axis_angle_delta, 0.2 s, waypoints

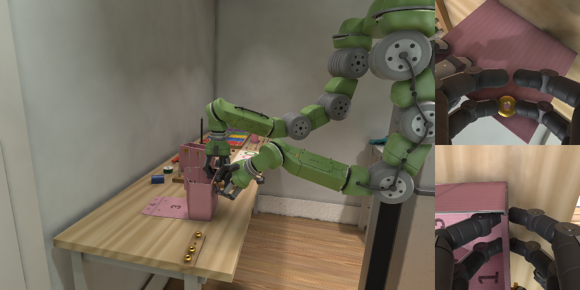R 547 -16 108, 0 0 -100, -100 0 0, 0, tips 19 -10 143, 18 7 143, -18 7 143, -18 -9 144. L 525 58 101, 70 -34 -63, -11 82 -56, 3, tips 18 12 128, 18 -7 126, -18 -15 131, -18 15 131. Base. Camera 403 958 487, 14 -96 -25, -99 -15 2

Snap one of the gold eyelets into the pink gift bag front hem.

right position: 0.0 0.0 -0.1; rotation: 0.98 0.18 0.11 0.1; gripper: 0.0; thumb: 0.0 1.4 -0.8; index: 0.0 -1.5 -0.7; middle: 0.0 -2.0 -1.1; ring: 0.0 2.6 -1.6
left position: 0.3 0.0 -0.1; rotation: -0.35 0.89 -0.29 0.1; gripper: 0.4; thumb: 0.0 0.1 0.0; index: 0.0 -0.3 0.2; middle: 0.0 0.6 -0.2; ring: 0.0 -0.6 -0.2
base: 0.0 0.0 0.0
